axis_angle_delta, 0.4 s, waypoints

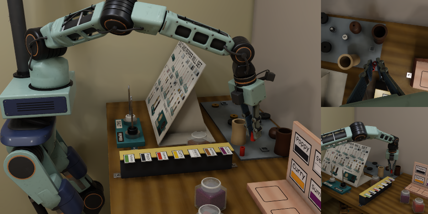R 675 -258 94, 26 10 -96, 42 -91 1, 15. Base. Camera 235 -1287 599, 13 92 -36, 99 -14 -1

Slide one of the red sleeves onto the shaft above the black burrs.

position: -3.4 2.3 14.6; rotation: 0.02 0.03 1.00 15.8; gripper: 1.1
